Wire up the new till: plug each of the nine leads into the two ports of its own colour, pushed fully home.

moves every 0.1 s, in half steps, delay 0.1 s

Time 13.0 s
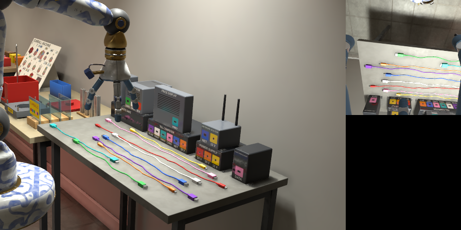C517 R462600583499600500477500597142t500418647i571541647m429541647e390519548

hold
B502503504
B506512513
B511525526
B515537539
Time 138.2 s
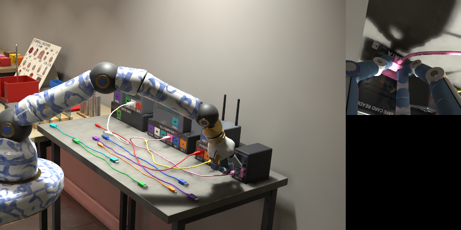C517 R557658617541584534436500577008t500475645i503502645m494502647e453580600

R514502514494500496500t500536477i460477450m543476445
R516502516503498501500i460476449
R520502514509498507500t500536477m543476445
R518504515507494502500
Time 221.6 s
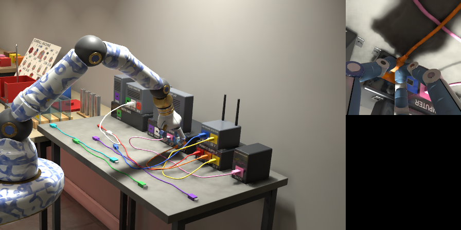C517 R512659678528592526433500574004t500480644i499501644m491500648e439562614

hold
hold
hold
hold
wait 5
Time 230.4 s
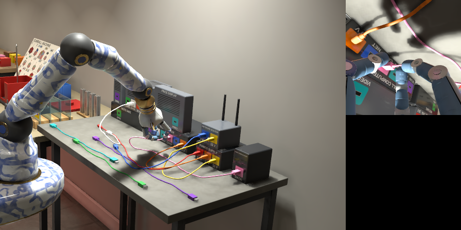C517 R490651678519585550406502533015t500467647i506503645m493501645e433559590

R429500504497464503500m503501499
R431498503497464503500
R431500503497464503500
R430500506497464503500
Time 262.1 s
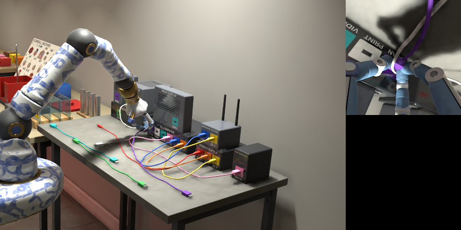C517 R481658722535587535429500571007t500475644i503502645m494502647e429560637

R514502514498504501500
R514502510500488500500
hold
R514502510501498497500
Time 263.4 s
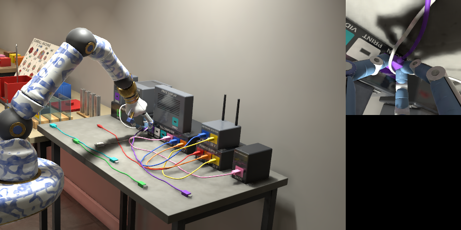C517 R481658722535587534430501571014t500467644i505503645m494502646e428560638

Rt500499500m504501496
Rt500506500m506500495
Rt500508500m508500494
Rm509499494
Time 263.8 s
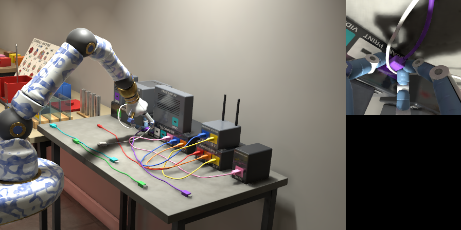C517 R482658722535587534429501571014t500469644i507504645m495503644e429560638

Rm510498495
Rm505498499
Rm502499500
Rm500499501
Rt500501500
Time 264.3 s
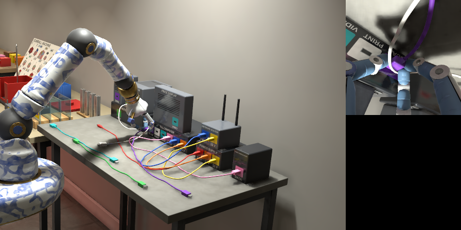C517 R482658722535587534429501571013t500471644i508504646m496503644e429560638

Rt500498500
Rt500497500
Rt500496500
Rt500497501
Rt500497501
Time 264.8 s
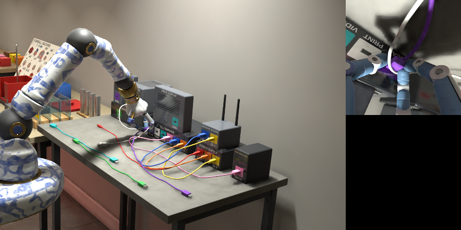C517 R481658722535587534429501571016t500467644i508504646m495503645e429560638

Rt500498502
Rt500498501
Rt500499501
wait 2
R489486493
R476472485
R458462472
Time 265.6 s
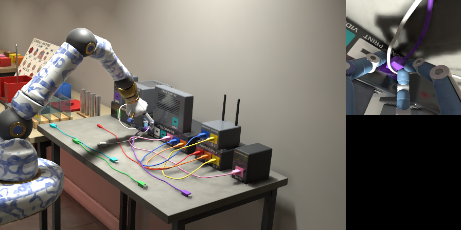C517 R480657721535587534429501571018t500465646i508504646m494503645e426557636

R442460467
R427462473498492501500m502500499
R420470484498482501500
R427478503498472501500
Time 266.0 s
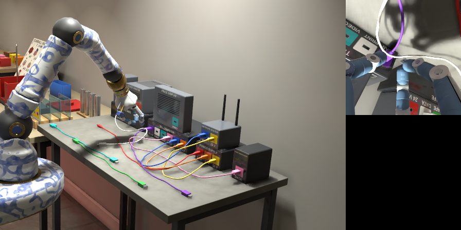C517 R467648715534587536427501568017t500465646i508504646m494502645e415549628

R436484516498466501500
R442484521499462503500
R443480520499462503500
R443478518500462500500
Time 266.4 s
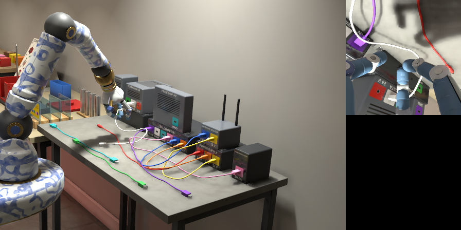C517 R452644719524587543412501547017t500465646i508504645m494502645e414547624

R441478519500462500500
R442476516499462503500
R445478517499462503500e529510481
R449482518500462500500e534514488
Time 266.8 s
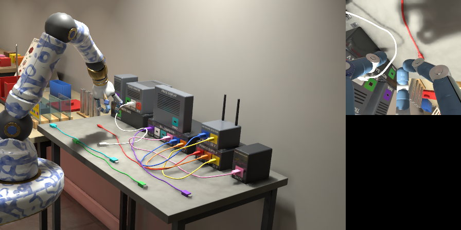C517 R439638723511587547402501521017t500465646i508504645m494502645e418548620

R452486519500462500500
R459494521501462502500
R468500524501462502500
R479510524498464501500
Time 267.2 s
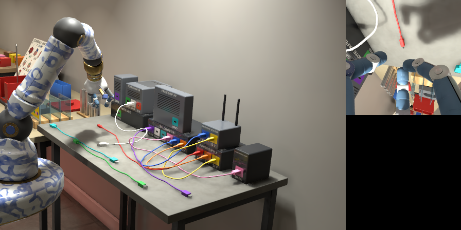C517 R429636727497587549400501492017t500465646i507504645m494502645e426553620

R486520526498464501500
R495530529501462502500
R504540530501462502500
R513548531500464500500
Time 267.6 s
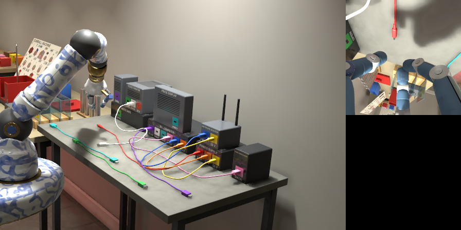C517 R426641733482587545407500464017t500465646i507504645m494502645e439565627

R516552533500464500500
R517552530500468500500
R515550524502474499500
R509544514502484499500
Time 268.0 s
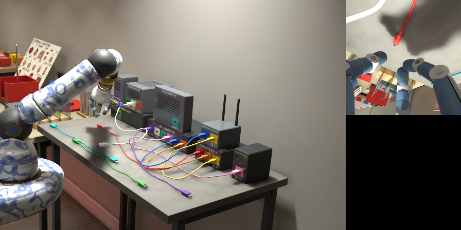C517 R429653739471587539419499441017t500465646i507504645m494502645e448580636

R505536507500492500500
R501520504
hold
hold
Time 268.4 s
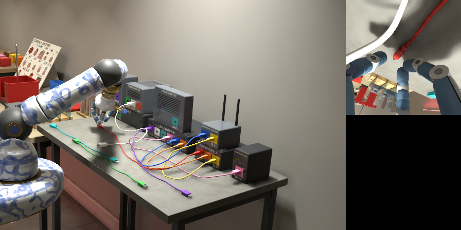C517 R430660741469587537423500437017t500465646i507504645m494502645e450584638

hold
Rt500507500
hold
hold
hold
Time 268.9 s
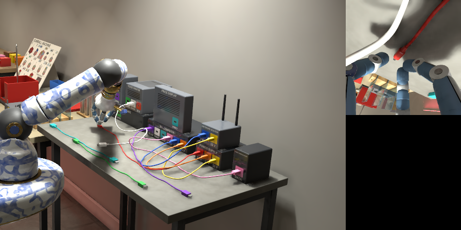C517 R430659741469587537423500437013t500471646i507504645m494502645e450584638

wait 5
R499502498
R497506499
R497510499
R500512500
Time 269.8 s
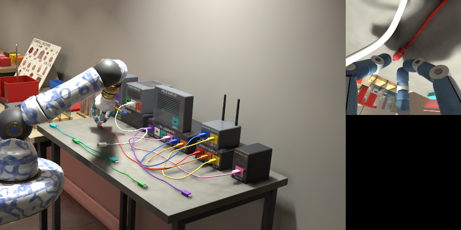C517 R430660741469587537423500437013t500472646i507504645m494502645e450584638

R500510500
R500510500
R499510498
R500508500
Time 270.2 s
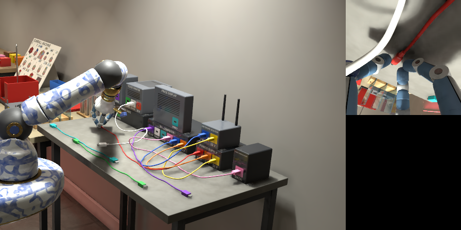C517 R430663741469587537423500437013t500472646i507504645m494502645e450585638

R500506500
R500506500
R500506500
R500506500
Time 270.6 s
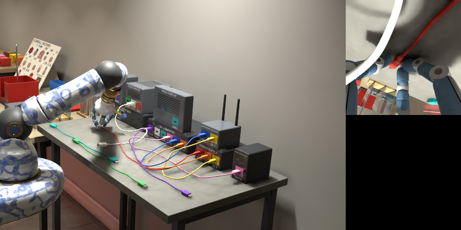C517 R430665741469587537423500437013t500472646i507504645m494502645e451586638

R500506500
R500506500i496499499
R500500500i494498498
Rt500501500i492497498
Ri495498498
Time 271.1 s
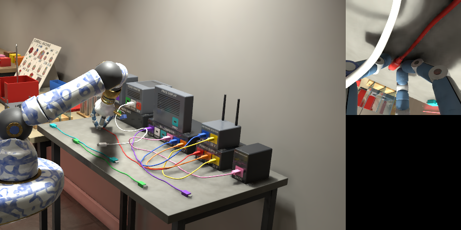C517 R430665741469587537423500437012t500472646i505502645m493502645e451586638

Ri497499499
Ri499500499
hold
Rt500502500i500500501m501502501
R497502499t500505500i498500501m503501501
R496504499
Rt500505500m505499500
R496506501t500506498i493497496m510496494
